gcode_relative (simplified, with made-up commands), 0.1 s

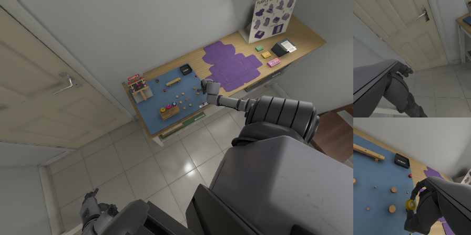R 275 -588 857, 0 0 -100, 53 -85 0, 13, tips 16 26 108, 22 64 110, 5 43 69, -12 41 61, -27 39 55. L 390 290 1015, 0 0 -100, -100 0 0, 96, tips 15 12 123, 26 -105 124, 5 -106 125, -16 -106 122, -40 -102 103. Base. Camera 187 -45 1710, 16 -27 -95, -86 -51 0

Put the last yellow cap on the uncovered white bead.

T1 G91 G1 X8.3 Y16.8 Z11.2 A-0.1 B0.0 C5.4 S10.7
